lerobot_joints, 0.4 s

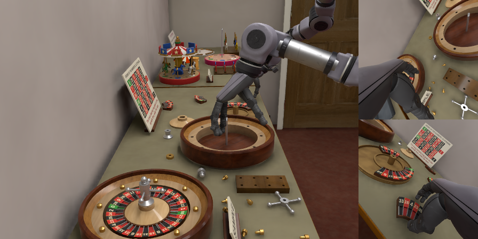R joints -4 39 59 94 -45 -82, 357 -513 28, 9 5 -99, 86 50 10, 55, tips 15 12 124, 24 82 125, 5 82 125, -11 40 66, -27 38 59. L joints -30 12 138 0 -90 0, 240 334 230, -32 21 -93, -94 4 33, 96, tips 15 12 123, 26 -105 124, 5 -106 125, -16 -106 122, -40 -102 103. Torso joints 658. Base. Camera 95 1158 592, 33 -86 -38, -94 -34 -5
{"right_j1.pos": -3.5, "right_j2.pos": 39.3, "right_j3.pos": 58.7, "right_j4.pos": 94.3, "right_j5.pos": -45.1, "right_j6.pos": -82.2, "right_grip.pos": 57, "right_thumb_x.pos": 15.4, "right_thumb_y.pos": 12.1, "right_thumb_z.pos": 124.3, "right_index_x.pos": 23.7, "right_index_y.pos": 81.7, "right_index_z.pos": 125.3, "right_middle_x.pos": 5.0, "right_middle_y.pos": 82.0, "right_middle_z.pos": 125.3, "right_ring_x.pos": -11.3, "right_ring_y.pos": 40.3, "right_ring_z.pos": 66.0, "right_little_x.pos": -27.1, "right_little_y.pos": 37.9, "right_little_z.pos": 59.3, "left_j1.pos": -30.0, "left_j2.pos": 12.0, "left_j3.pos": 138.1, "left_j4.pos": -0.1, "left_j5.pos": -90.2, "left_j6.pos": -0.1, "left_grip.pos": 100, "left_thumb_x.pos": 15.0, "left_thumb_y.pos": 12.0, "left_thumb_z.pos": 123.1, "left_index_x.pos": 25.9, "left_index_y.pos": -105.4, "left_index_z.pos": 124.4, "left_middle_x.pos": 5.0, "left_middle_y.pos": -106.2, "left_middle_z.pos": 125.3, "left_ring_x.pos": -16.1, "left_ring_y.pos": -106.3, "left_ring_z.pos": 121.7, "left_little_x.pos": -39.7, "left_little_y.pos": -102.0, "left_little_z.pos": 103.2, "t1.pos": 658.3, "forward.pos": 0.0, "left.pos": 0.0, "turn_left.pos": 0.0}

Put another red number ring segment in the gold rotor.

{"right_j1.pos": -1.3, "right_j2.pos": 38.1, "right_j3.pos": 54.7, "right_j4.pos": 94.6, "right_j5.pos": -45.8, "right_j6.pos": -85.3, "right_grip.pos": 57, "right_thumb_x.pos": 15.5, "right_thumb_y.pos": 12.0, "right_thumb_z.pos": 124.3, "right_index_x.pos": 23.7, "right_index_y.pos": 81.4, "right_index_z.pos": 125.3, "right_middle_x.pos": 5.0, "right_middle_y.pos": 81.7, "right_middle_z.pos": 125.3, "right_ring_x.pos": -11.3, "right_ring_y.pos": 40.3, "right_ring_z.pos": 66.1, "right_little_x.pos": -27.4, "right_little_y.pos": 37.8, "right_little_z.pos": 59.4, "left_j1.pos": -30.0, "left_j2.pos": 12.0, "left_j3.pos": 138.1, "left_j4.pos": 0.0, "left_j5.pos": -90.2, "left_j6.pos": -0.1, "left_grip.pos": 100, "left_thumb_x.pos": 15.0, "left_thumb_y.pos": 11.9, "left_thumb_z.pos": 123.1, "left_index_x.pos": 25.9, "left_index_y.pos": -105.4, "left_index_z.pos": 124.4, "left_middle_x.pos": 5.0, "left_middle_y.pos": -106.2, "left_middle_z.pos": 125.3, "left_ring_x.pos": -16.1, "left_ring_y.pos": -106.3, "left_ring_z.pos": 121.7, "left_little_x.pos": -39.7, "left_little_y.pos": -102.0, "left_little_z.pos": 103.2, "t1.pos": 658.3, "forward.pos": 0.0, "left.pos": -0.1, "turn_left.pos": 0.0}
